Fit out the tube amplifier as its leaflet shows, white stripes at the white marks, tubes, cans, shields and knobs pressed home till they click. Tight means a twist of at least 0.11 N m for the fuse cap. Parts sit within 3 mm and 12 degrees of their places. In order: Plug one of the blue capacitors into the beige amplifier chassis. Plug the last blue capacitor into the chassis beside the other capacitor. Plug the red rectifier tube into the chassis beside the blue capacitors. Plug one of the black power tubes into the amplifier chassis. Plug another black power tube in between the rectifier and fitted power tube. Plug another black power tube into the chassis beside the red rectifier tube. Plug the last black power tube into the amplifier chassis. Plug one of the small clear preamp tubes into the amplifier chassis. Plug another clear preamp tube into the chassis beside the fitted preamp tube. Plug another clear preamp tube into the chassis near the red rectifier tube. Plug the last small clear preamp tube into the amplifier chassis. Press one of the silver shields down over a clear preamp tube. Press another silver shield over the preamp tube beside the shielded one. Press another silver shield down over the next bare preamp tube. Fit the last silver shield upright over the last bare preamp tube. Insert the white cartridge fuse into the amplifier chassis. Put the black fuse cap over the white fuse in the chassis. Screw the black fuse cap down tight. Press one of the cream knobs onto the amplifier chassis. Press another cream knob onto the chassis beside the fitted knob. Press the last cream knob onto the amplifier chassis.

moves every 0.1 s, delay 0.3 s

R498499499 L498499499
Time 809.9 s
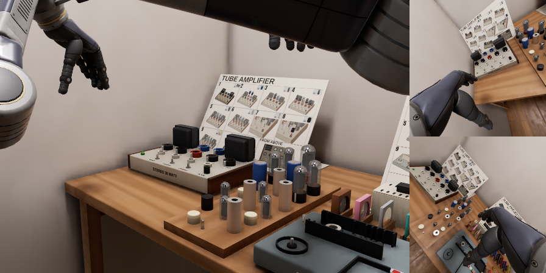C512 R535493404500600500544500590096t515488623i521606624m504606625r487607622l472604602e541489321 L442514454500600500456500410096t515512623i521394624m504394625r487393622l472396602e436513376

hold
L499500500i501500500r500511501l500502501
L499500500i502500500m501500500r500542494l502524507
Lm502500500r502564467l506554496
Li502500500r503552448l507562468
Lr502525453l504539454
Lr501504475l501512464
Ll500500483
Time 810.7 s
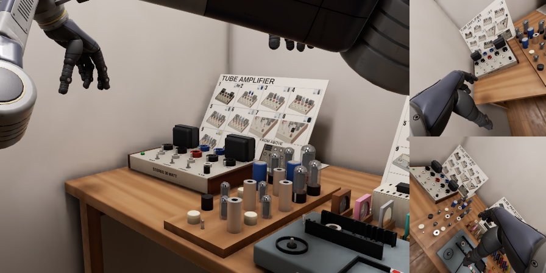C512 R535493404500600500544500590096t515488623i521606624m504606625r487607622l472604602e541489321 L442514454500600500456500410096t515512623i523394624m505394625r488448604l476435606e436513376

Lr500500498
Lr500500498l501500497 B503497497
B510490489
R501500500 B520481478
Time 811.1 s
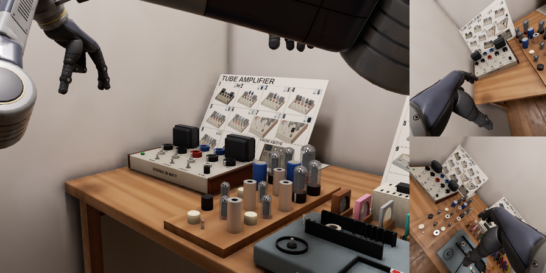C512 R535493404500600500544500590096t515488623i521606624m504606625r487607622l472604602e541489321 L442514454500600500456500410096t515512623i524395624m506394625r490460568l478461562e436513376

B528472469
B535465462
B540460456
B542458453
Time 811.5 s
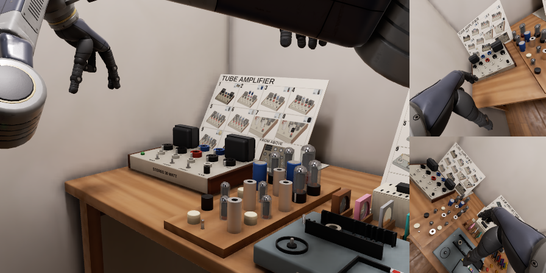C512 R545492400500600500549500587096t515488623i521606624m504606625r487607622l472604602e550489316 L454514456501600500452500413096t515512623i524395624m506394625r490460566l479461560e449513378

B541458454
B538461457
B533466462
B526473470
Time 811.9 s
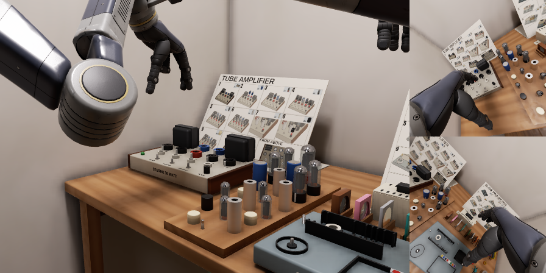C512 R580493389499600500560501580096t515488623i521606624m504606625r487607622l472604602e572489304 L497514456500600500440500420096t515512623i524395624m506394625r490460566l479461560e480513380

B518482480
B509491490
hold
hold
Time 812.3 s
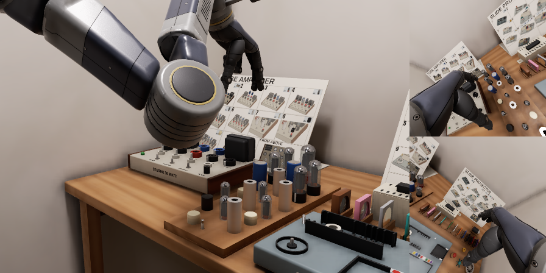C512 R604493376499600500568500573096t515488623i521606624m504606625r487607622l472604602e585489295 L529514451499600500432500427096t515512623i524395624m506394625r490460566l479461560e501513379

hold
hold
hold
hold
